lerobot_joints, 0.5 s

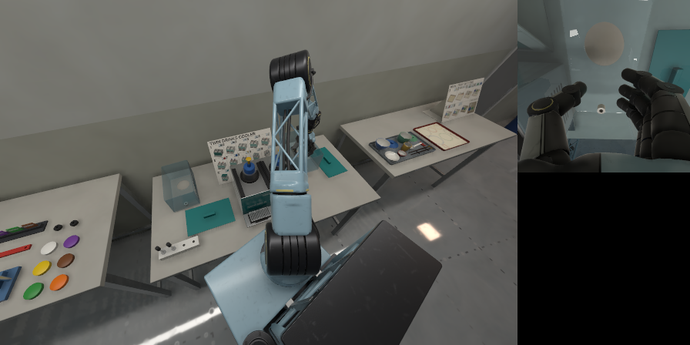R joints 38 53 -24 92 30 41 33, 488 -590 161, 1 -1 -100, -33 -95 0, 57, tips 0 -43 177, 30 38 179, 0 38 178, -30 37 178. Torso joints 587. Base. Camera 0 156 993, 49 -39 -78, -62 -79 0
{"j1.pos": 37.7, "j2.pos": 52.5, "j3.pos": -23.9, "j4.pos": 92.5, "j5.pos": 29.8, "j6.pos": 40.8, "j7.pos": 33.0, "grip.pos": 37, "thumb_x.pos": 0.0, "thumb_y.pos": -42.6, "thumb_z.pos": 176.7, "index_x.pos": 30.3, "index_y.pos": 38.2, "index_z.pos": 178.7, "middle_x.pos": 0.0, "middle_y.pos": 37.6, "middle_z.pos": 178.4, "ring_x.pos": -30.3, "ring_y.pos": 37.5, "ring_z.pos": 178.2, "t1.pos": 587.0, "forward.pos": 0.0, "left.pos": 0.0, "turn_left.pos": 0.0}

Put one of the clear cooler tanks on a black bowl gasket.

{"j1.pos": 34.4, "j2.pos": 39.9, "j3.pos": -28.6, "j4.pos": 100.8, "j5.pos": 25.7, "j6.pos": 45.6, "j7.pos": 33.3, "grip.pos": 57, "thumb_x.pos": 0.0, "thumb_y.pos": -60.8, "thumb_z.pos": 174.3, "index_x.pos": 30.3, "index_y.pos": 50.3, "index_z.pos": 178.0, "middle_x.pos": 0.0, "middle_y.pos": 49.3, "middle_z.pos": 177.8, "ring_x.pos": -30.3, "ring_y.pos": 48.3, "ring_z.pos": 177.9, "t1.pos": 587.1, "forward.pos": 0.1, "left.pos": 0.0, "turn_left.pos": 0.0}
